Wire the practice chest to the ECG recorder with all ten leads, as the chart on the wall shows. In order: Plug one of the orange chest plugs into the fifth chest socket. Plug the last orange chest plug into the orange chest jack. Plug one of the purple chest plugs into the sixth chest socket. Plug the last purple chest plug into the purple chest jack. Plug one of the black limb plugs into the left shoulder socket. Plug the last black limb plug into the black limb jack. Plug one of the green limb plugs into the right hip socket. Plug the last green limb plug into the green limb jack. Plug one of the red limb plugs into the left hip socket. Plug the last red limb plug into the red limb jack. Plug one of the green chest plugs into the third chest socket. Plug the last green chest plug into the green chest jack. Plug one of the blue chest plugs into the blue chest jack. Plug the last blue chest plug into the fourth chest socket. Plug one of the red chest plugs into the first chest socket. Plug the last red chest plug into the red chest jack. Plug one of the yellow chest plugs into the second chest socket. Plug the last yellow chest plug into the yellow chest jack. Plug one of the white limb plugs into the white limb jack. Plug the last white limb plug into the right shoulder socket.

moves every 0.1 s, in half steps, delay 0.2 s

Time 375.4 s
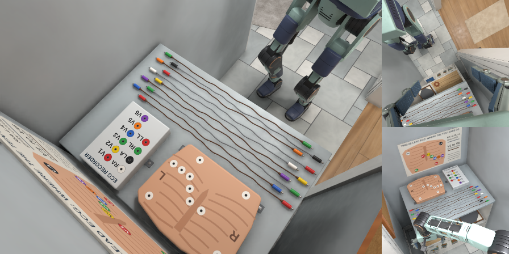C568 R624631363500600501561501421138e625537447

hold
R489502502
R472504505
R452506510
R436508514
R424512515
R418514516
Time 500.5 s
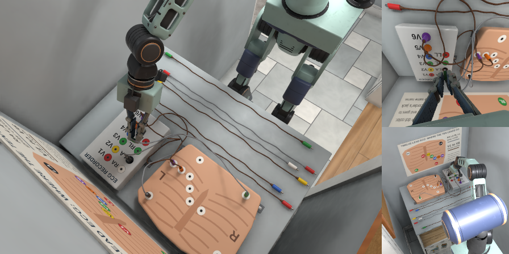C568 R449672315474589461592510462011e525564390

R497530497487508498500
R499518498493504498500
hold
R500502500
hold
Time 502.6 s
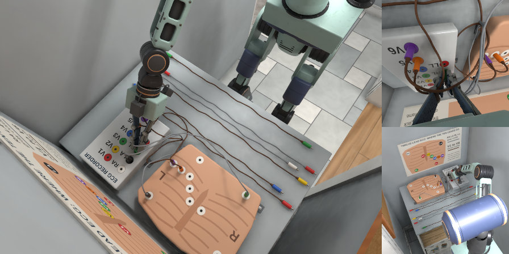C568 R448687313471581449587500451011e514573397

R500502500
R500498500
hold
hold
R501498502500500500510
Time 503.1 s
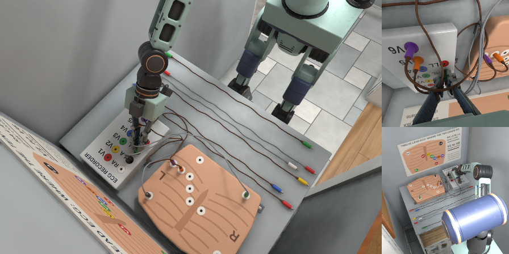C568 R448687313472582450587500451011e515573396

R501498502500500500507
hold
hold
R501492504
R506480510
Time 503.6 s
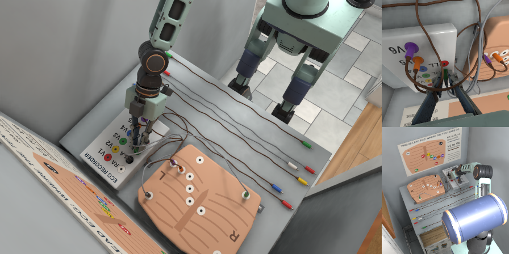C568 R448686313472582450587500451018e515572396

R513464521
R517452530500502497500
R523440536502506493500
R530432538502510487500
R543436532504514480500
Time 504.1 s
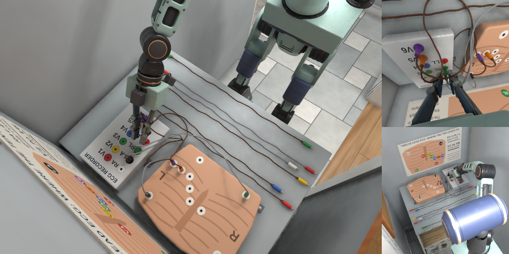C568 R451677319472582450587499450018e519566400

R560446525505518472500
R576462512505522469500
R584476500507524468500
R589488490507522468500
R589498484508522469500
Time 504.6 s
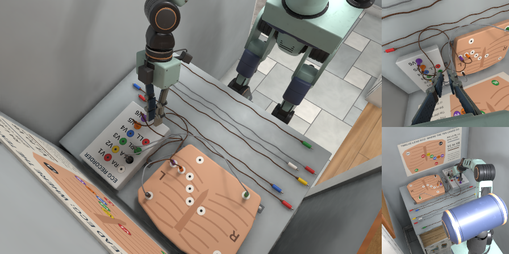C568 R466663325483589457575483436018e534553402

R589502484507522471500
R589502484505522469500
R585500486507522468500
R585500486507522468500
R586502484505522469500
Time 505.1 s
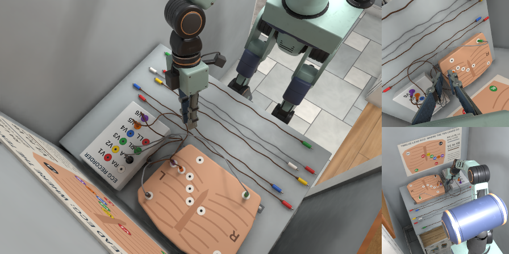C568 R488662322498593463555470422018e543548397

R588502486505522469500
R582500485505522469500
R584500484505522469500
R586500484505522469500
R585502486505522469500
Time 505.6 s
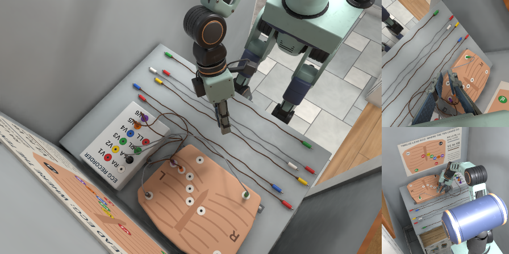C568 R514662317520592467524463410018e548547394

R585502486505522469500
R585502486505522469500
R583502487505522469500
R583502487505524469500
R583508487505524469500
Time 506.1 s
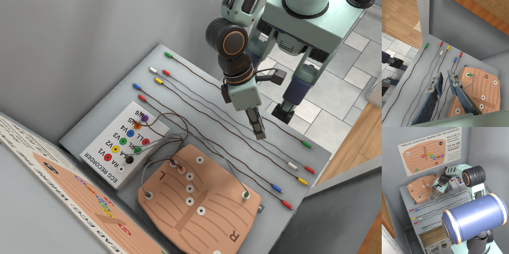C568 R537663313538586466494465406018e550547393

R582516488505522469500
R573532487505522469500
R559550486507522471500
R549568487505522469500
R532578488505524469500
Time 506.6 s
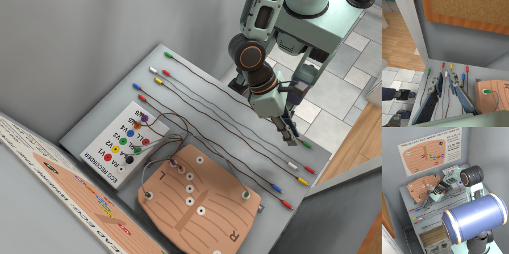C568 R558668310552575460465476409018e549548390

R516578491504524471500
R508576494505524472500
R503564497505520475500
R500546497504516480500
R500526497501510489500
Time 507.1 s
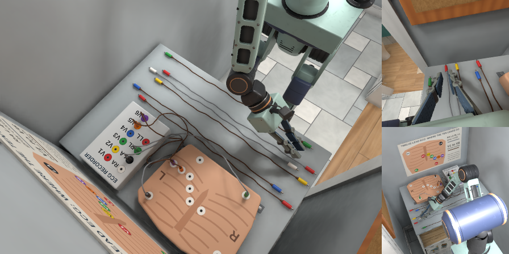C568 R565688307562562452442495419018e532565380

R502512499
hold
hold
hold
R515502487
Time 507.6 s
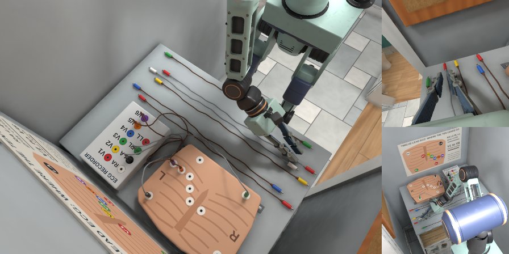C568 R565693306564557448437500422018e525573378

R532506473
R539512469
R538514470
R527518477500500500500
R521522482
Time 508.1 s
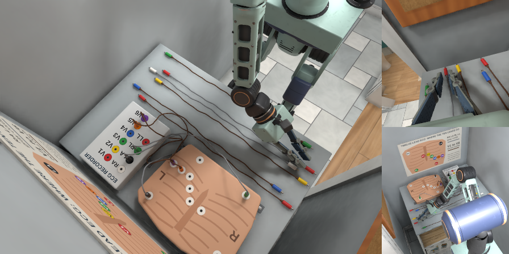C568 R572695301564557448437500422018e526575375

R512520490500500500500
R506514498
R502506499
R500502500
hold
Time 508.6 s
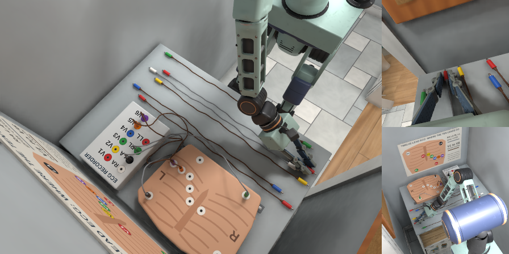C568 R576699298564557449438500422018e526580370

hold
R500502500500500500491
R500502500500500500491
R500502500500500500491
R500502500500500500488
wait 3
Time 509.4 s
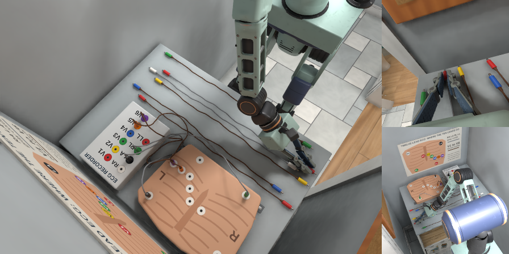C568 R576699298564557449438500422011e526580370

hold
R497494500501500502500
R494480500500498503500
R490458501501496507500
R487442500500492513500
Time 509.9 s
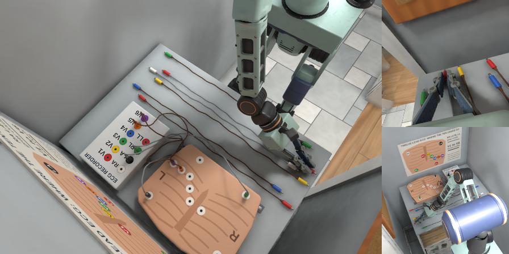C568 R576699298564557449437500422010e526579371

R484430500500486521500
R480424498499482527500
R477420498500480531500
R473422499499478533500
R467422502499478533500
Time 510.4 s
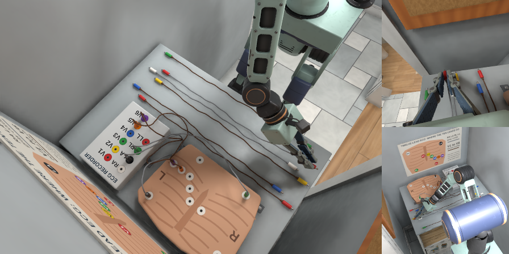C568 R572683298559567454446490416010e539562376

R459428504500478531500
R450440506500480531500
R441452505499480533500
R436464508499480533500
R430478510500480531500
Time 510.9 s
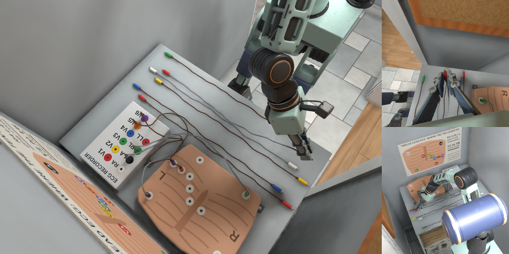C568 R563665299546581464466478408010e556548385

R425490511502478533500
R424496509500480534500
R425498511499480533500
R424500512499480533500
R424502512500480534500
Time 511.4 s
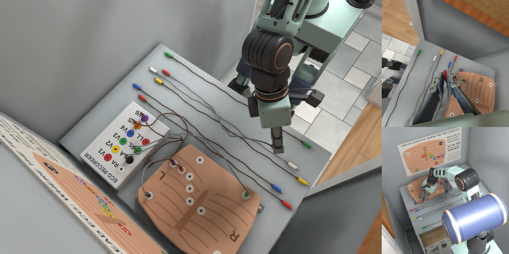C568 R544658302526592471493471404011e560546388

R425500511500480534500
R425500514499480533500
R425502514499480533500
R425506514500480534500
R427514510500480534500
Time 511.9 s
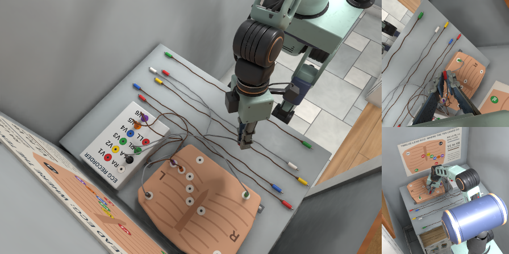C568 R521658305500596472523473407011e561545389

R431530506499480533500
R440548501499482533500
R455564496499482533500
R474572491499480533500
R484570490499482533500
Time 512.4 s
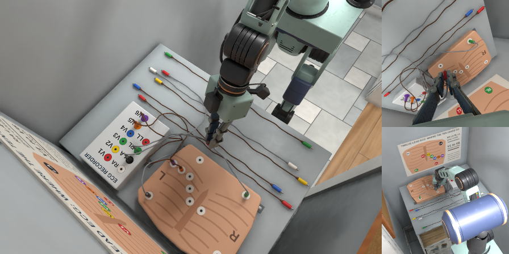C568 R503663308479593470546482413011e559547386

R492556491499484527500
R495542494500488521500
R496530498499492514500
R499518498499496508500
hold
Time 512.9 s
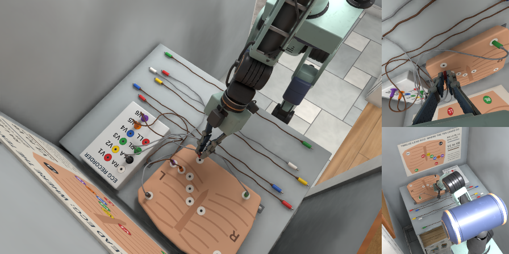C568 R497681305459584464564498423011e565554371

R500502500
hold
hold
hold
hold
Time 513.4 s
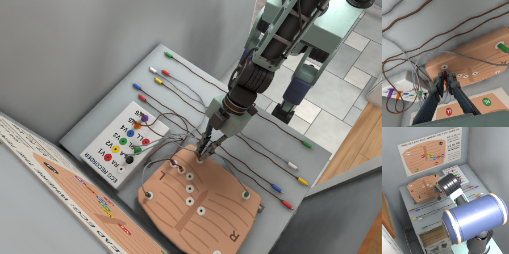C568 R497683305456582463565500424011e568557367

R502504499
R502508499
R502510499
R501512502
R501514502
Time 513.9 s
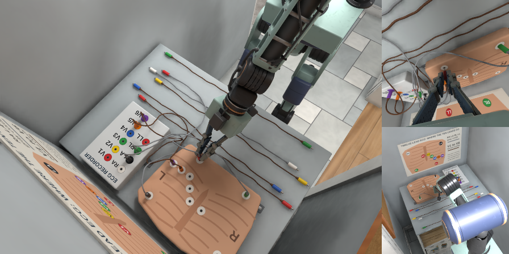C568 R497684305456582463565500424011e568557367

R501516502
R501518502
R504520502
R504522502
R503524503
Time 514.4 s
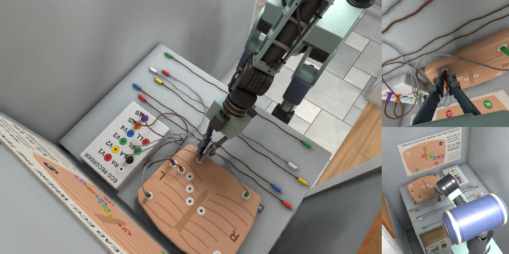C568 R497686305456581462565499424011e568559365

R501522502
R503516503
R501512502
R501506502
R500500500
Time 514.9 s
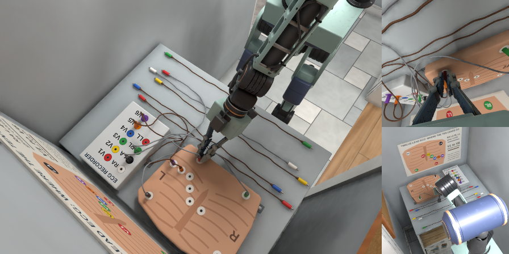C568 R497688305455581461565500424010e568560363

R500498500
R500496500
hold
hold
R500496500500500500510
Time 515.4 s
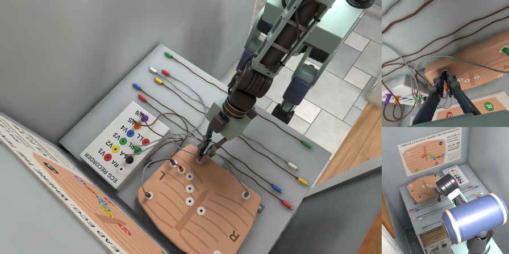C568 R497688305456582463565500424010e567559364

R500496500500500500507
R501498502
hold
R503494503
R509482508
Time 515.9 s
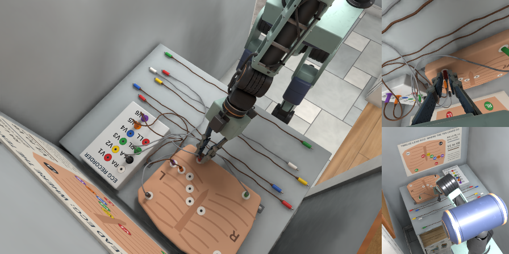C568 R497687305457582463565500424018e567559365

R517468514
R522458520503498500500
R524452522508494501500
R524450522514490501500
R522450526520486502500
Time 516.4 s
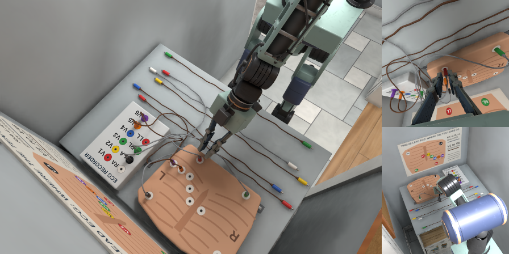C568 R500681308457582463565500424018e571554370

R519454528526480499500
R513456534530478498500
R505460543531476500500
R497470549531476502500
R490478553531476502500
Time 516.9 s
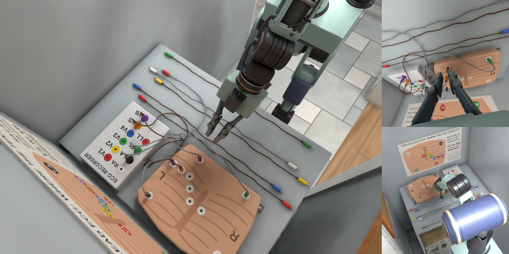C568 R506668315461588473576514437018e572545384

R486488551531478500500
R480494554531478500500
R477498554531478500500
R477500554530476501500
R477502551531476502500
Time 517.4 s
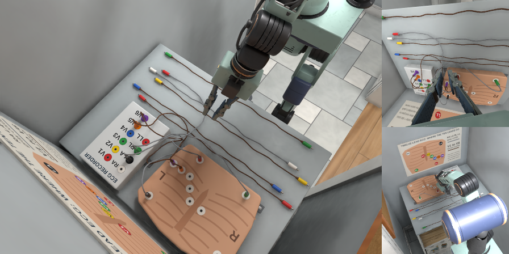C568 R503662330465593491587530462018e570542391

R477502551531478502500
R476502552533478501500
R476502552531478500500
R477502551530478501500
R477502551530476501500
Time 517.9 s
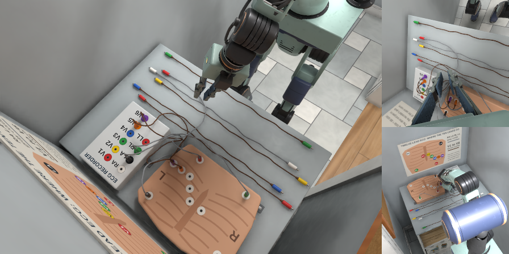C568 R497662344464593511593537492018e567543390

R479502549530478501500
R479504549531478502500
R479506549531476502500
R479510549530476501500
R479518547530478501500
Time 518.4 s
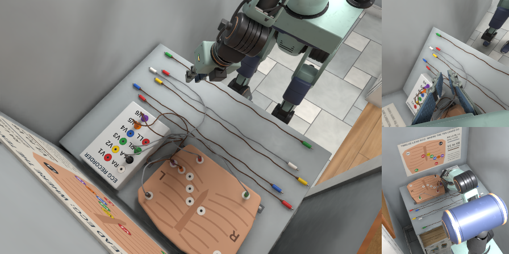C568 R491663358459587528591535522018e565545387

R481526542531478502500
R481536537531476502500
R483542530530476501500
R487550524530478501500
R490554516530478501500
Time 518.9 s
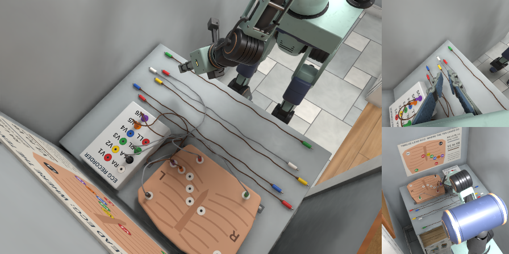C568 R485668370451576542582525551018e563549380

R493558511530476501500
R494558505530476501500
R495554504527480501500
R496542501518484500500
R498526501511490501500
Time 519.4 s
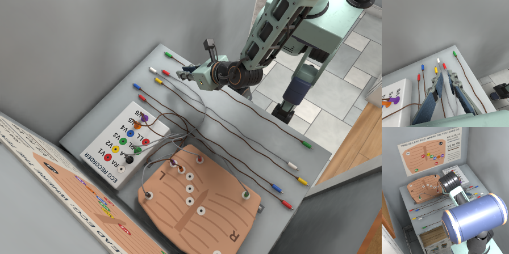C568 R482683375440563550569507572018e561563363

hold
R500502500
hold
hold
R485504513
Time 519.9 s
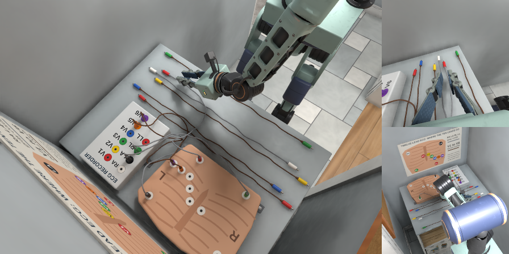C568 R482689375436557552563500578018e561570356

R467510526500498500500
R459516532
R461516531499498498500
R462516530
R464520528500498500500
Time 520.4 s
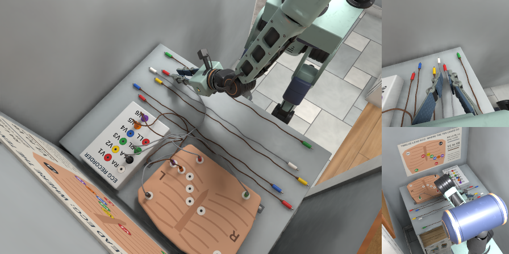C568 R476692379436557551562500578018e558572355

R471522522
R479522515500498500500
R487520509
R494516505
hold
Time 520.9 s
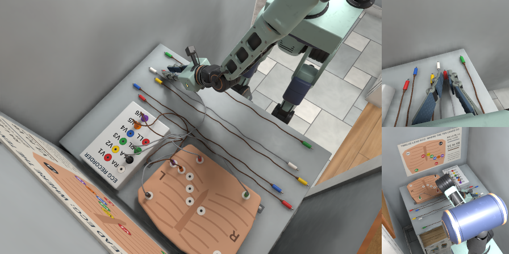C568 R467697386435557550561499579018e552578353

hold
R500506500
hold
R500506500500500500483
hold
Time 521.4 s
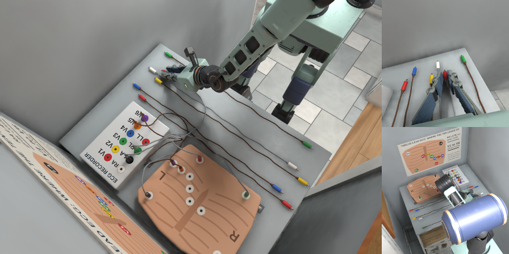C568 R467698386435557550561500579017e552580352

hold
hold
hold
hold
R499500498
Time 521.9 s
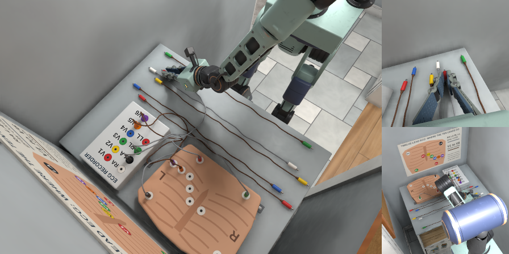C568 R467699387435557550561500579011e552580352

R499488496497500500500
R498470491496502498500
R497450487490506498500
R494438484483512496500
R493430482476516494500
R493430482471520493500
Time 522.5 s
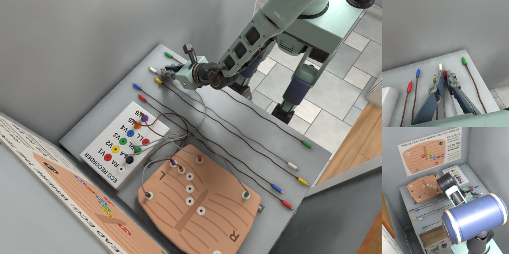C568 R466693385436560549562503578011e552574357

R493430480468522493500
R492432475468522493500
R493436470468522493500
R491442465468520493500
R491446458471520493500
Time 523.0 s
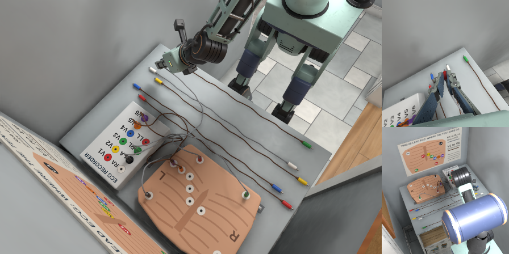C568 R465676380447574542575516565010e551554378

R490454454471520493500
R490464448468522493500
R489470441468522493500
R489484438468520493500
R491494437468520493500
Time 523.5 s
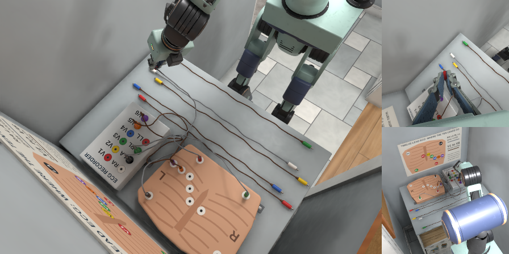C568 R463660367461588526588528539010e550548390

R489498438468520493500
R491498437468522493500
R492500438468522493500
R491500437468520493500
R491502437466520494500
